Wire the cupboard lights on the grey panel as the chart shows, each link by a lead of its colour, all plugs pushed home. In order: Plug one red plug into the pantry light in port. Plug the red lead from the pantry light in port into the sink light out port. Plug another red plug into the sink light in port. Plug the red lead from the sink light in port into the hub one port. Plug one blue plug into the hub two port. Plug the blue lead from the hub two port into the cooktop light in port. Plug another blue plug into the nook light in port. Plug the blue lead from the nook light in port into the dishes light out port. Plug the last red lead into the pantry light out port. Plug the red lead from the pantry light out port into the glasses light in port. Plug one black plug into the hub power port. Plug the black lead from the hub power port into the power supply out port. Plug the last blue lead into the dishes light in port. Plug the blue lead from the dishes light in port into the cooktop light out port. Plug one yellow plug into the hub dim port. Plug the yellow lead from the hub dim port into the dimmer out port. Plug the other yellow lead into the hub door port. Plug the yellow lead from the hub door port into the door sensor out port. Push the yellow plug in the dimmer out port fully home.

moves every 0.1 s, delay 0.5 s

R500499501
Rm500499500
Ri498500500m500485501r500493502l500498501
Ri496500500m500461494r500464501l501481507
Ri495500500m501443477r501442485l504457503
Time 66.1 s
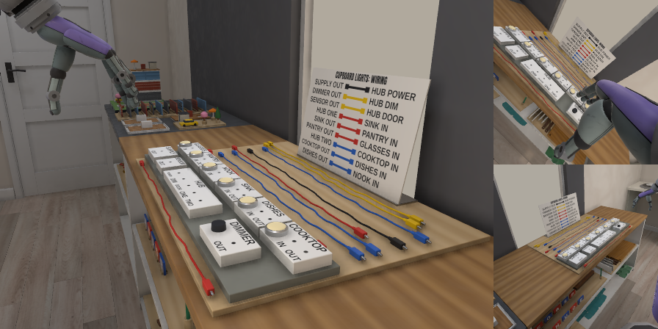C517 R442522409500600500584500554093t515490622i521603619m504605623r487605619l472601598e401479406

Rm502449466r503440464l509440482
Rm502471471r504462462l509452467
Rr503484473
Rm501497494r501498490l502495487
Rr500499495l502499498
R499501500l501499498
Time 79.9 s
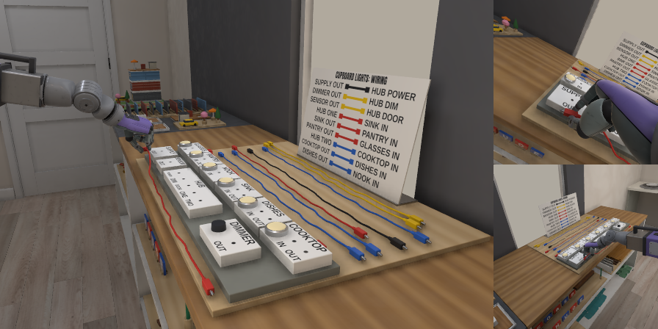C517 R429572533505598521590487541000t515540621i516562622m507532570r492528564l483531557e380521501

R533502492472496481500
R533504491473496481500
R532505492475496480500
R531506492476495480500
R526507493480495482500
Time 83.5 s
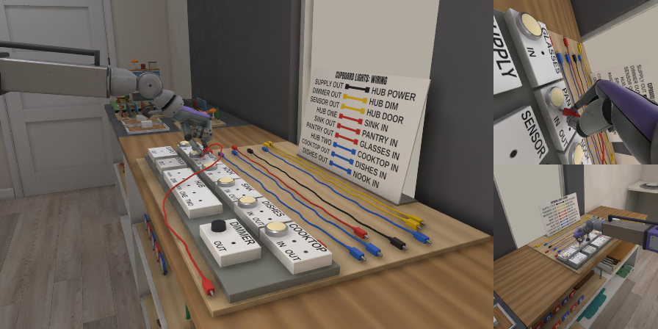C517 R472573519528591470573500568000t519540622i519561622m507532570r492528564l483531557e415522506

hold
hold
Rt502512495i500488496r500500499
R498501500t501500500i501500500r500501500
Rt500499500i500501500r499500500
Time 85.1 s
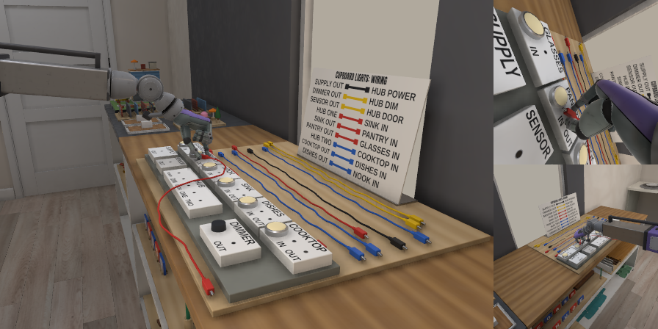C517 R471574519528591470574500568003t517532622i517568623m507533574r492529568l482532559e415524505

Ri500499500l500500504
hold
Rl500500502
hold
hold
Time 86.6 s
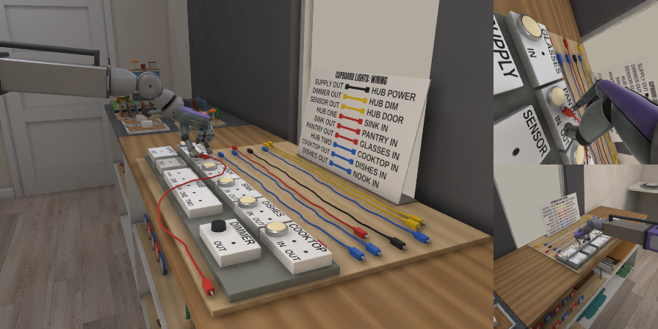C517 R471571519528591470574500568012t515525622i515569623m507536587r491532579l482532570e415520505

hold
R498499499
R497499500 B501499500
R495499500 B503498500
R495499500 B504497500
R494499500 B505496500
R492499500 B505495500
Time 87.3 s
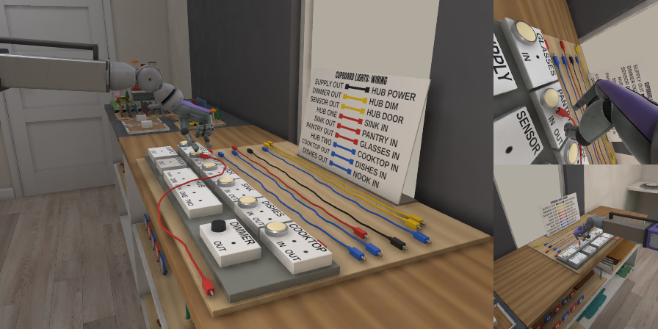C517 R471568519528591470574500568012t515525622i515569623m507536587r491532579l482532570e415519505

R491499500 B506495500
R490499500 B507495500
R489499501 B508494500
R488499501 B509493500
R488499500 B509493500
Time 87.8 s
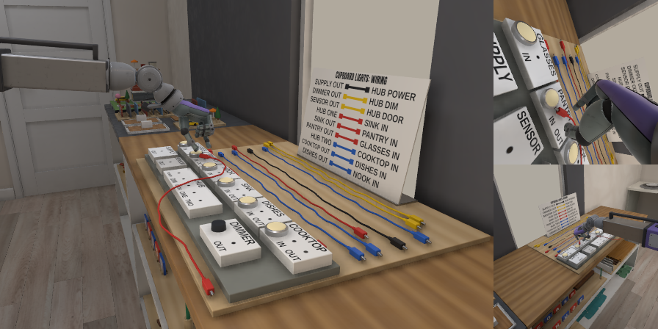C517 R471568519528591470574500568012t515525622i515569623m507536587r491532579l482532570e415519505

R487499500 B510492500
R485499500 B511491500
R485499500 B512491500
R485500501 B512491500
R483499501 B512491500
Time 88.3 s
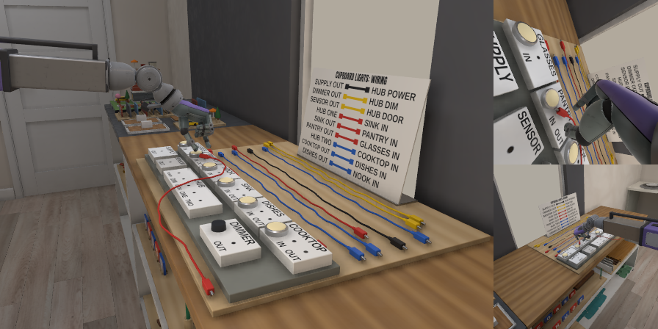C517 R471568519528591470574500568012t515525622i515569623m507536587r491532579l482532570e415518505

R483499501 B512490500
R482499501 B513489500
R482499501 B514489500
R481499501 B514489501
R482499501 B514490501
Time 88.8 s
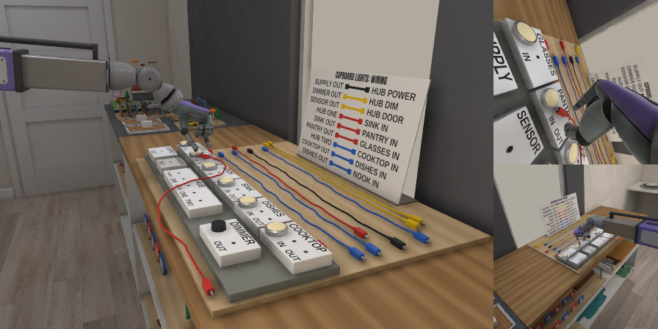C517 R471568519528591470574500568012t515525622i515569623m507536587r491532579l482532570e415518505

R481499501 B514489500
R482499501 B515489500
R481499501 B515488500
R481499501 B514489500
R481499501 B514489500
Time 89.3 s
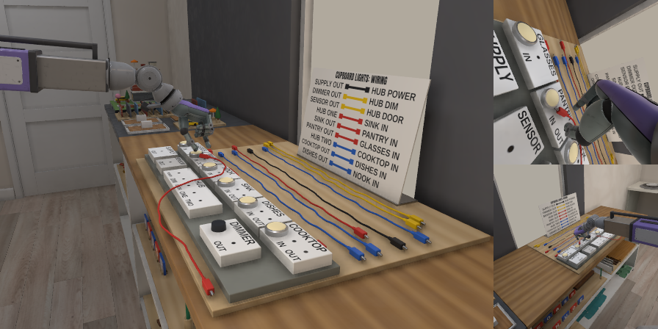C517 R471568519528591470573500568012t515525622i515569623m507536587r491532579l482532570e415518504

R481499501 B514489500
R482500501 B514489500
R483500501 B513489500
R483499501 B513490500
R483499501 B513490500
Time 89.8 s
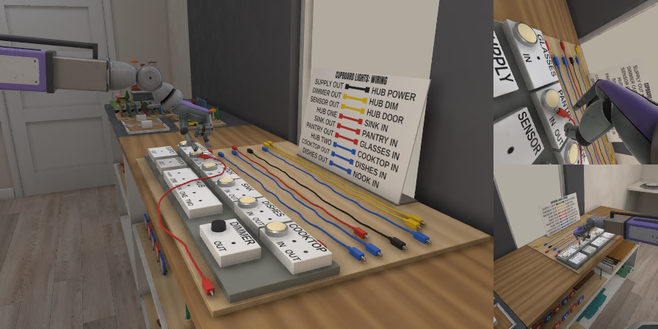C517 R471568519528591470573500568012t515525622i515569623m507536587r491532579l482532570e415518504

R483499501 B513490500
R484499500 B512490500
R485499500 B511491500
R486499501 B511492500
R486500501 B511492500
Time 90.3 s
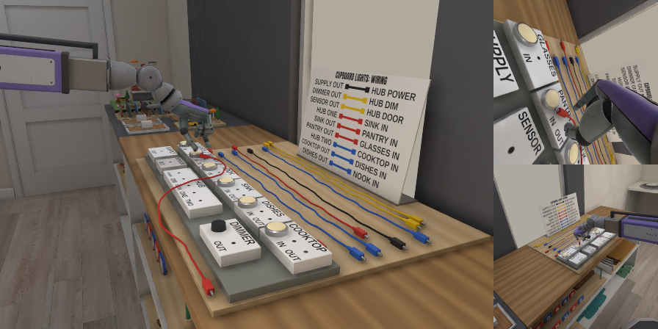C517 R471568519528591470573500568012t515525622i515569623m507536587r491532579l482532570e415518503

R488500501 B510493500
R488499500 B509493500
R489499500 B508494500
R490499500 B507494500
R492499500 B506495500
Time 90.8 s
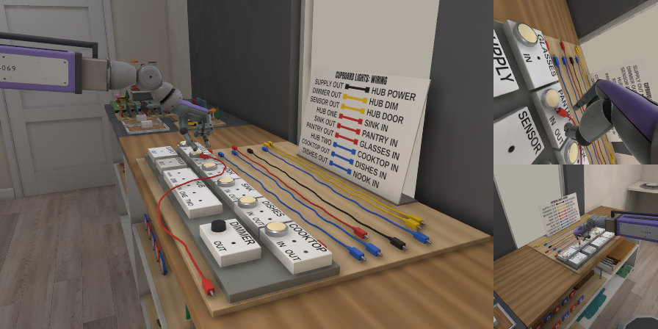C517 R471568519528591470573500568012t515525622i515569623m507536587r491532579l482532570e416518502

R493499500 B505496500
R494500500 B505497500
R494500500 B504497500
R496499500 B503497500
R497499499
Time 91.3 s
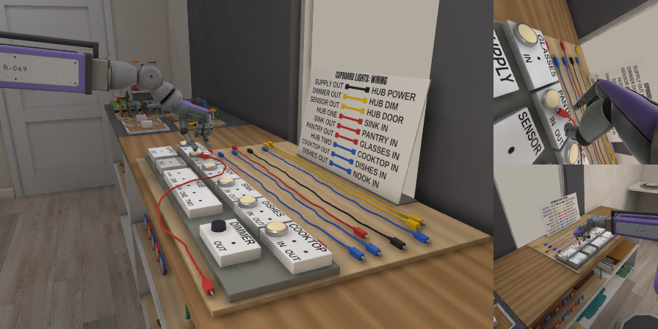C517 R471568519528591470573500568012t515525622i515569623m507536587r491532579l482532570e416518502

hold
hold
hold
hold
R500497499502499502500
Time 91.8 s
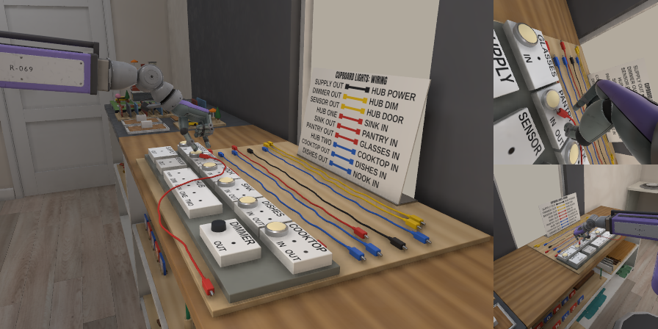C517 R471568519528591470573500568012t515525622i515569623m507536587r491532579l482532570e416518502

R501495498505499505500
R502493496510497511500
R503492495514496517500
R504493494518494523500
R505496494520493526500
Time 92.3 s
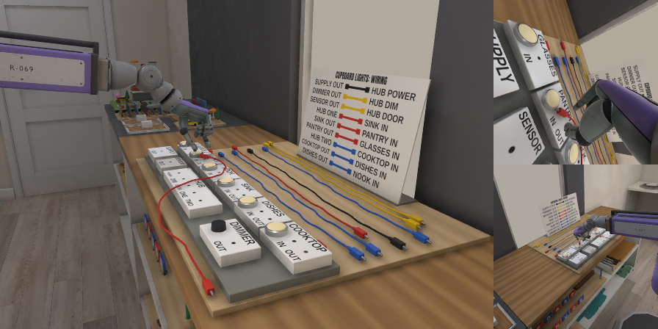C517 R471568519527592471573500568012t515525622i515569623m507536587r491532579l482532570e416517501

R506498494520492527500
R506499494519492528500
R506502495517492528500
R506505495515492528500
R505508496513493525500
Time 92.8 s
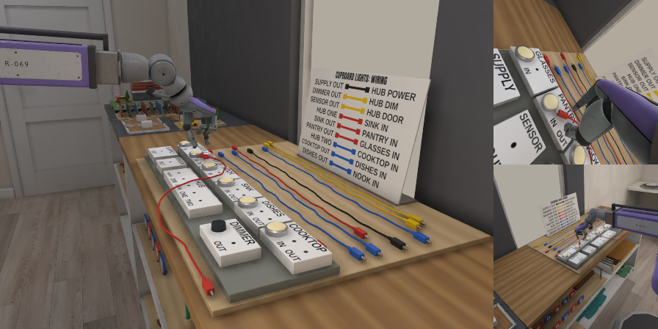C517 R471566518499600496567504574012t515525622i515569623m507536587r491532579l482532570e431513490

R503510497510494520500
R502509498506496513500
R501506499503498507500
R500502499
hold
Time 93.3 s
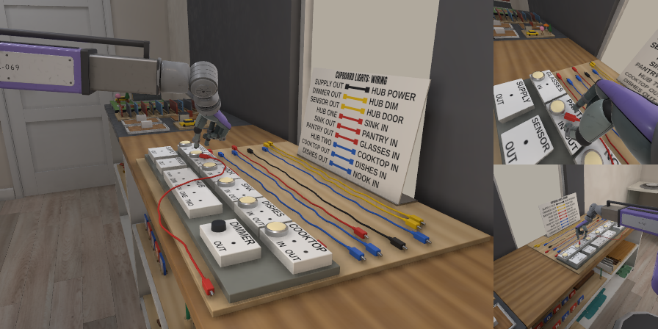C517 R472567517455587519553509584012t515525622i515569623m507536587r491532579l482532570e458520478

hold
hold
R502503503500501500500
R503507506
R503509506500501500500
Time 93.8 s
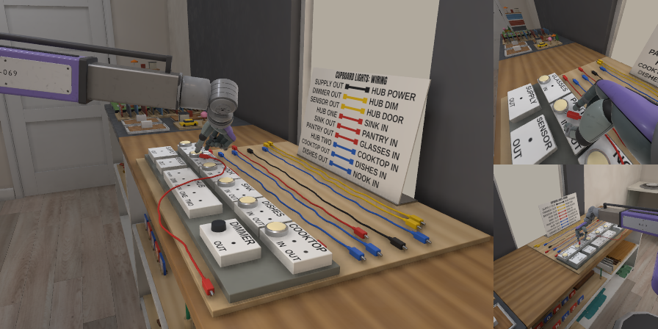C517 R472570516444579522549510587012t515525622i515569623m507536587r491532579l482532570e465525476

R501509502
R500508500
R499506499
R499504500
R499502500
hold
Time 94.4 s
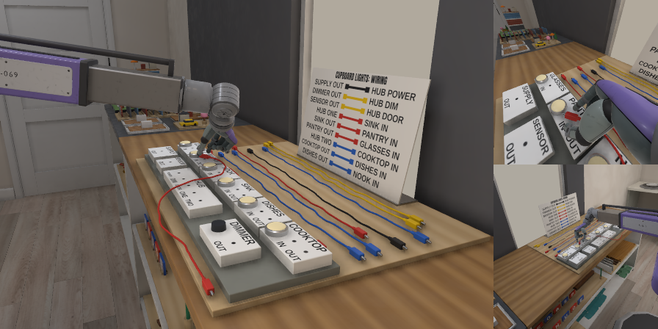C517 R474573518444579523550511586012t515525622i515569623m507536587r491532579l482532570e466528478

hold
R499500499i500501500
hold
hold
R500500500
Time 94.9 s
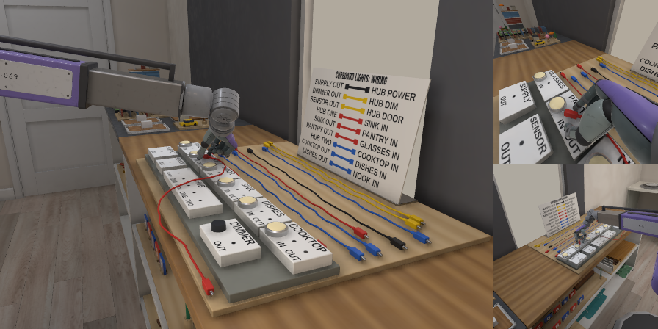C517 R474575518444579523550510586012t515525622i515569623m507536587r491532579l482532570e466530478

hold
Ri500497499
Rt500504500i500494499
R500501500i500495499
Rt500504500i500499500
Rt500504500
Rt499504500
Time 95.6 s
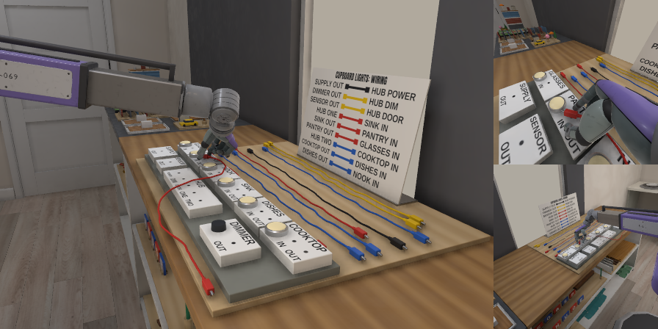C517 R474575518444579523550510586012t515525622i516569623m507536587r491532579l482532570e466530478

Rt499504500
Rt500504500i500501500
Rt500504500
Rt500504500
Rt500503500i499501500
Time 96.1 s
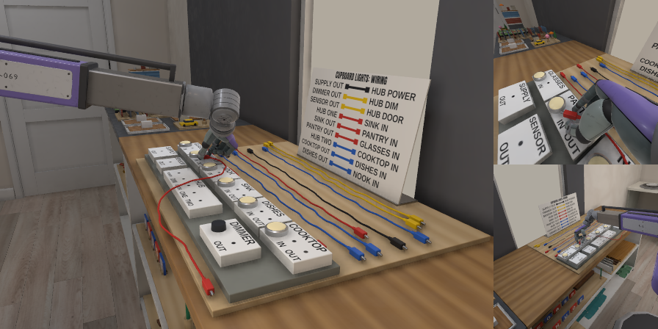C517 R474575518444579523550510586004t516531622i516564622m507536587r491532579l482532570e466530478

Rt500503500
Rt500503500i499506501
Rt500504500
Rt500504500
R499500500t500504500
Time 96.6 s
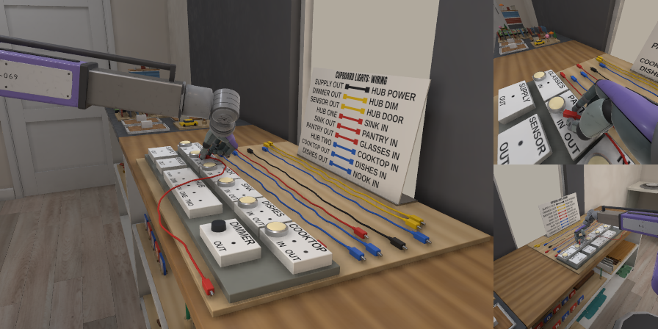C517 R474575518444579523550510586000t515537622i516564622m507536587r491532579l482532570e466530478

Ri500502500
Rt500508497i500493499m500499498r500499498l501500499
Rt501514493i501485497m500498496r500499496l501499497
Rt502518491i503481495m500498496l502499496
Ri503485496m500498496r500499496l502499496
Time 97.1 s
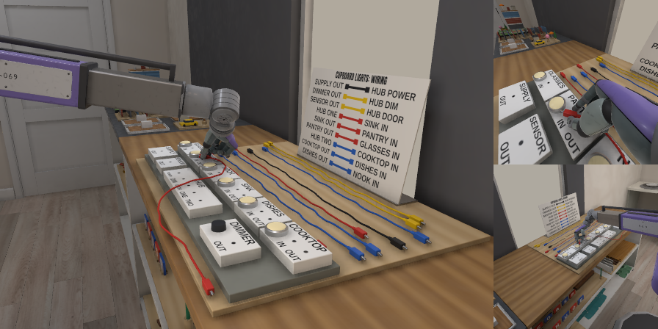C517 R474575518444579523550510586000t515539623i516566623m507537587r491532579l482532570e466530478

Rt501513495i501491498m500498496r500499496l502500496
Rt500509497i500494499m500498496r500499496l501499496
Rm500498496r500499496l501499496
Rm500498496r500499496l500500497
Rm500498496r500499496
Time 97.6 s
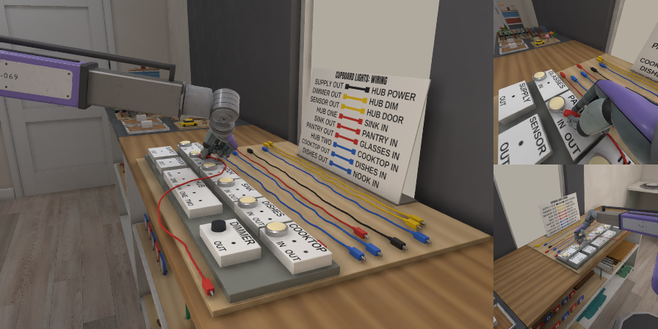C517 R474575518444579523550510586000t516541622i516563622m506536585r491531576l483531567e466530478

R500500499t501510496m500499496r500499496l500501498
Rm500499496r500499496
Rt501511496m501499496r500500496
Rt501512495i501492498m501499496l500500499
Rt502514495i501490498m500499496r500500497
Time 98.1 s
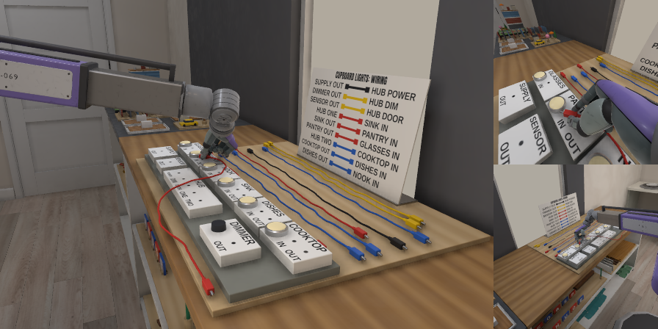C517 R474575518444579523550510586000t515540622i516563622m506535582r492529570l484530560e466530478

Rt502516494i502488497m500499496r500500497
Rt502517493i502485496m500499496
Rt502518492i502483496m500499496
R499500500m500499496r500501498l501500500
Rm500499496
hold
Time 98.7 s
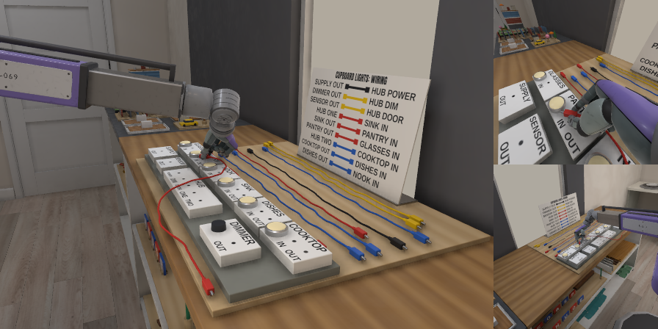C517 R474575518444579523550510586000t515542622i516563622m506534576r492528566l483531557e466530478

R499498500499501500500
R499493500498501498500
R498486500497503494500t502516493i502487497
R497480500494506488500t501510496i501493499r500500498
R495478501490509482500t501509497i501494499
R494479502487511479500t502510496i501493499l500500501
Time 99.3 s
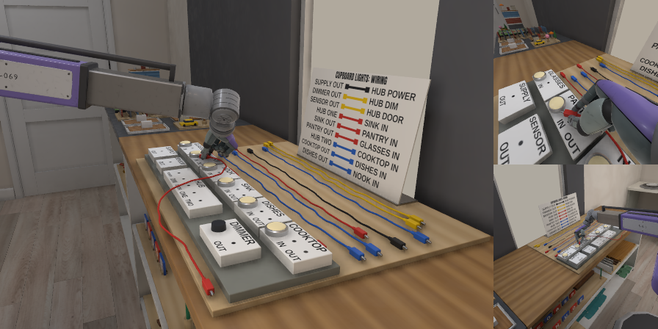C517 R474575518444579523550510586000t515541622i516563622m507533571r492529565l483531556e466530478

R493483502485512477500
R494488502484512476500t502513495i501491498
R494494503482512476500t502514494i502489498
R494497504481512477500t502516493i502487497
R494499504480511478500t502517492i502485496
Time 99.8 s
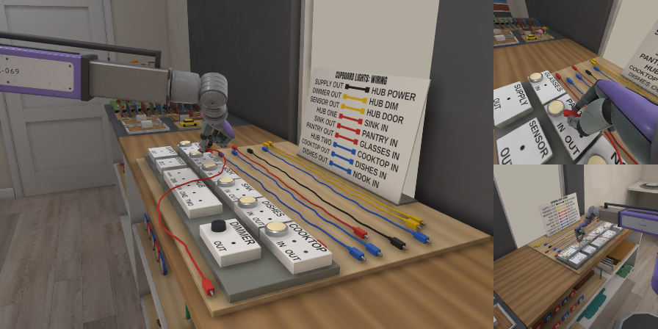C517 R473568519461590518560510579000t515541622i516563622m507533571r492529564l483531556e451517482

R495500504479511479500t502518491i502483495
R496501504478510480500
R496501505478510482500
R496503505477510483500t502517492
R497505504477510484500
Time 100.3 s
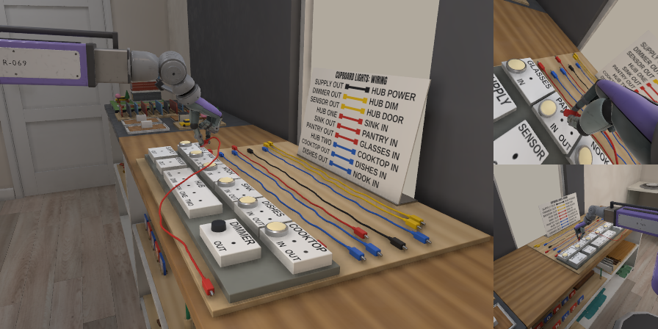C517 R472565519500600493578504563000t516542622i516563622m507533571r492529564l483531557e427512496

R498506504477509485500
R498507504479508487500
R499506503483507491500
R499505501490504495500
R500503500495502498500
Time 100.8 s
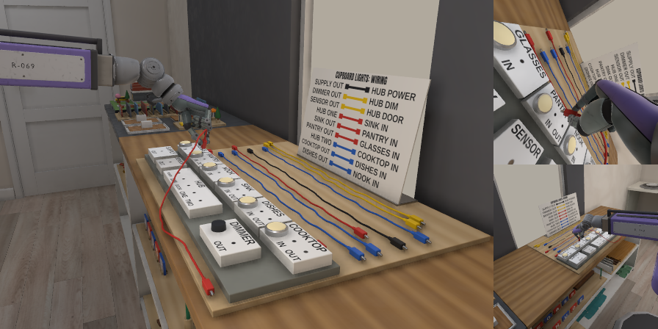C517 R471565520525586455588499547000t516542622i516564622m507533571r492529564l483531557e413519515

R500501499498501499500t501515494i502485497l501500500
Rt501509496i501491498
Rt501507497i501492498l501500501
Rt501508497i501493499
R499500499r499500499
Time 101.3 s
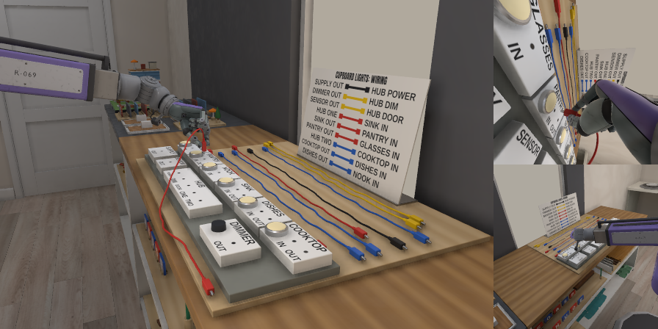C517 R471568521531565431592496538000t516542622i516564622m507533571r492529564l483531557e411528527

R499503499m500500501
R499506498
R500506498
R500505499
R500504499
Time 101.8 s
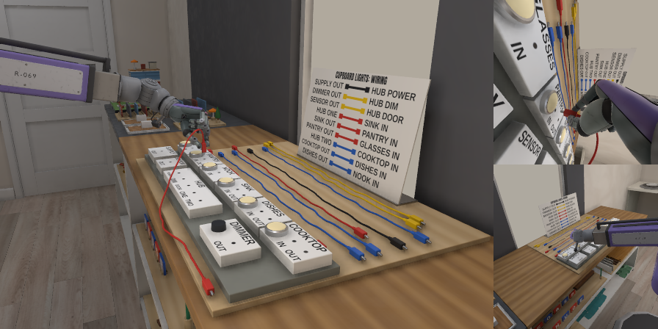C517 R471568521531564430593496538000t515541622i516563622m507533571r493529564l483531556e411528527

R500504499
R500503499
hold
Rt502511496i501492498
Rt502513495i501490498m500500499
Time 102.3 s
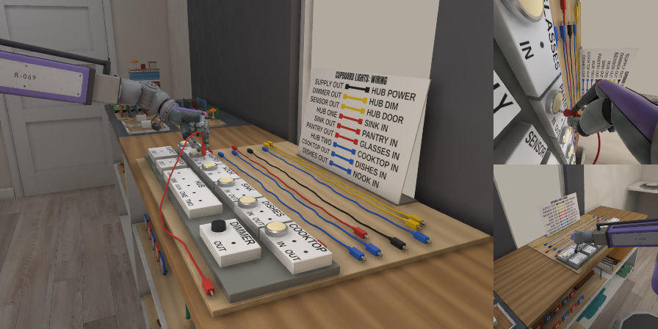C517 R470571520531564430593496538000t515541622i516563622m507533571r492529564l483531556e411531527

Rt503514494i502487497
Rt503515493i502485496
Ri502484496l500500501
Rt503516493i503482495
hold
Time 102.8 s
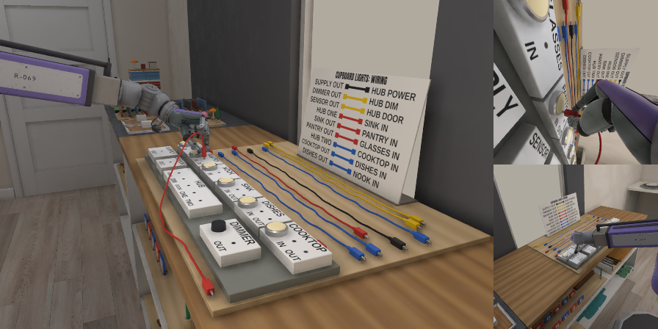C517 R470571520531564430593496538000t515542622i516564622m507533571r492529564l483531556e411531527

hold
hold
hold
Rt504513494i502487497m500499499l501500500
Rt504514494
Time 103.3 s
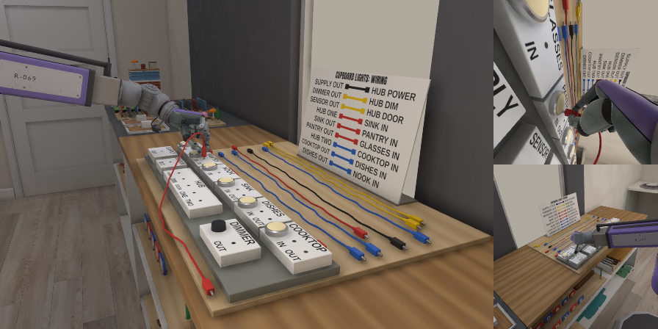C517 R470572520531564430593496538000t515543621i516564622m507533571r492529564l482531557e411531527

Rt504515493i502484496
Rt504516493
hold
Rt504514494i502488497
Rt504514494i501490497
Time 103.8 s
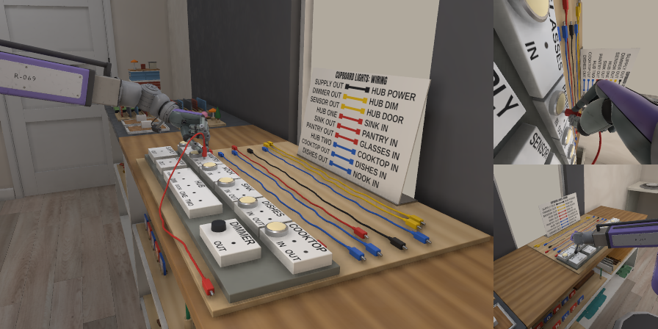C517 R470572520531564430593496538000t515544621i516562622m507533571r492529564l482531556e411531527

Rt505516493i502489497
Rt505517492i502486496
Rt505515494i502487497
Rt504513495i501489497
Rt504514494i502486496
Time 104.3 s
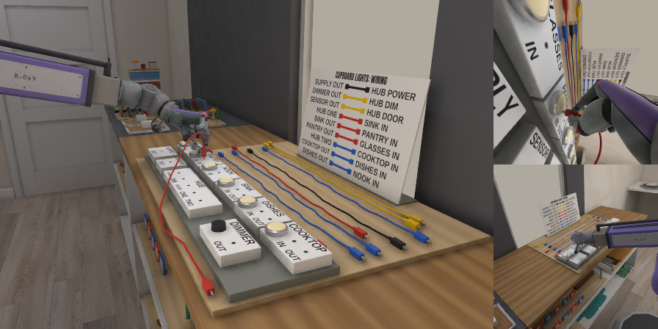C517 R470572520531564430593496538000t515542622i516560622m506533571r492529564l483531556e411531527

Rt504517492i502485496
Rt505515493i502487496
Rt505513494i502489497
Rt504511495i501491498
Rt504510496i501494498
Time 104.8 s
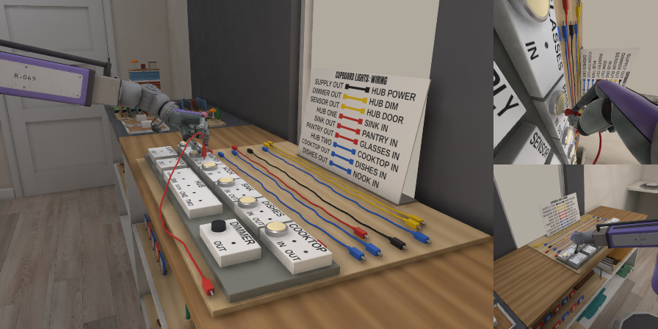C517 R470572520531564430593496538000t515543622i516561622m506533571r492529564l483531556e411531527

Rt504512495i501492498
Rt504510496i501493498
Rt503512496i501491498
Rt502506498i501495499
Rl501500501
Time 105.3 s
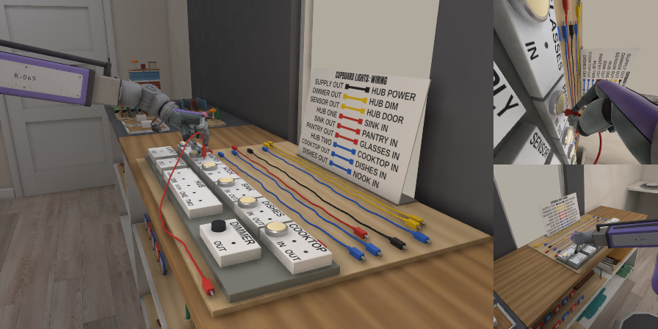C517 R470572520531564430593496538000t515542621i516561622m507533570r492529564l483531556e411531527

Rm501500500
Rt501508497i500493499
Rt501507497i500494499m500500501l501500502
R500502499r500501500
R500503499501500501500i500495499m500500501
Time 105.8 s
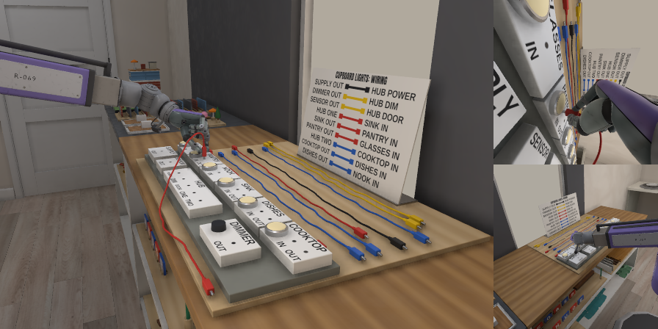C517 R470572520531564430593496538000t517542622i516563622m507533570r492529564l483531556e411531527

R500502498507500504500t502509497i501494499
R501501496514500507500t502510496i501492498
R502499495519499510500t502511496i501490498m500500499r500500498l501500500
R502497495521499511500t501509497i501491498
R501498495521499511500t501510497i501489498
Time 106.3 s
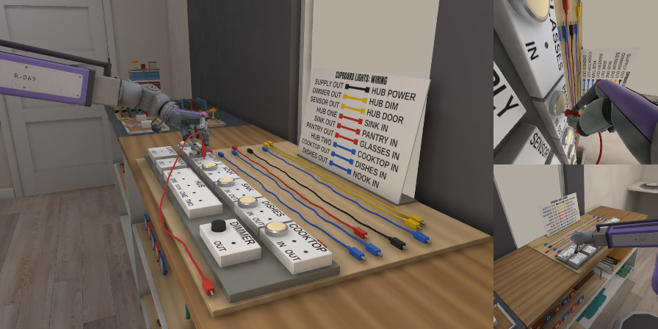C517 R470572520531564430593496538000t516541622i516563622m507533571r492529565l483531557e411532527

R501498496519500509500t501508497i501491498
R501499498512500506500t501511496i501491498
Rt501513495i501489498
Rt501508497i501494499
Rt501509496i501492498
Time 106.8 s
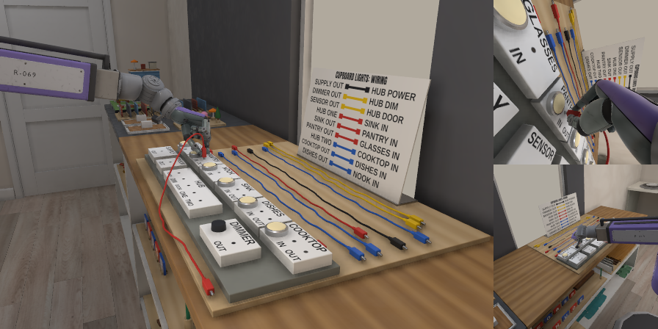C517 R471572520521584450593499538000t516541622i516564622m507533571r492529565l483531557e415523516

Rt501510496i501490498
Rt502512495i502488497
Rt501512495i502489498
Rt502518491i503482495
Rt502524488i504476493
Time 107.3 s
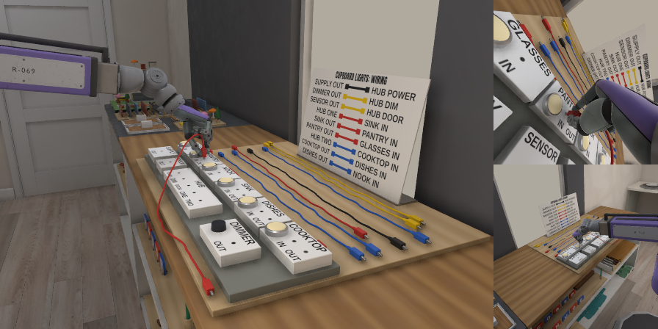C517 R471572520515592463593500538000t516541622i515564622m507533571r492529564l483531557e417521512

R500501500t503525487i504474491
R500502500
R499503500i501474491
hold
R499502499
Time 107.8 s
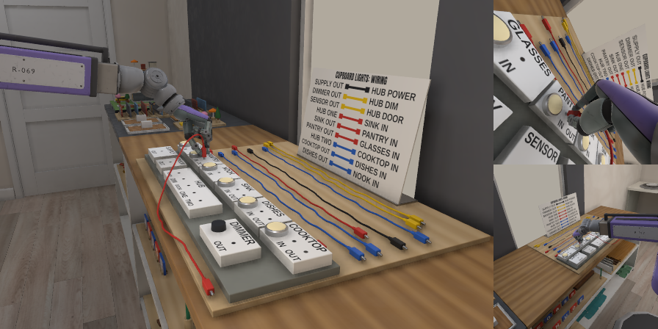C517 R471573520515591463593500538000t516542622i516564622m507533571r492529564l483531557e417521512

hold
hold
hold
hold
hold
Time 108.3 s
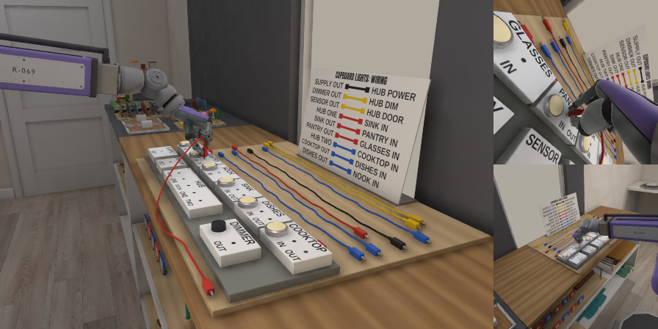C517 R471573520515592463593500538000t510544621i523561623m507533571r492529564l483531557e417522512

hold
hold
hold
hold
hold
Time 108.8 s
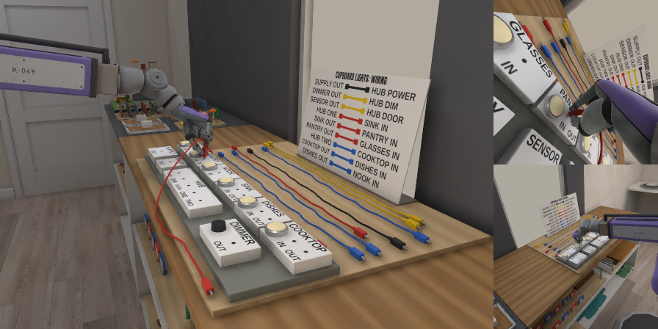C517 R471573520515592463592500538000t510544621i522561623m507533571r492529564l483531557e417522512

hold
hold
hold
hold
hold
